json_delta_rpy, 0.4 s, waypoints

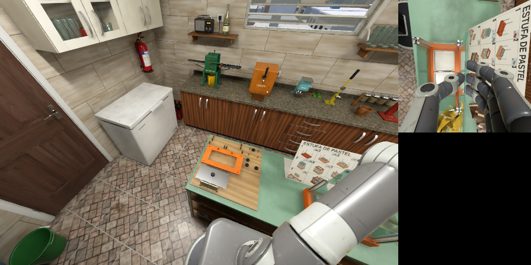R 559 -476 338, 15 23 -96, 99 -10 13, 0, tips 0 -12 175, 30 10 178, 0 9 178, -30 9 178. Base. Camera 16 184 934, 66 24 -72, 34 -94 0

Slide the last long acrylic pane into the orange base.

{"arm": {"position": {"x": -0.3, "y": -0.6, "z": -86.8}, "rotation": {"roll": -0.4, "pitch": -0.1, "yaw": 0.0}, "thumb": {"thumb_x": 0.0, "thumb_y": 25.5, "thumb_z": -13.6}, "index": {"index_x": 0.0, "index_y": -13.6, "index_z": -5.7}, "middle": {"middle_x": 0.0, "middle_y": -14.0, "middle_z": -6.1}, "ring": {"ring_x": 0.0, "ring_y": -13.9, "ring_z": -6.1}}}
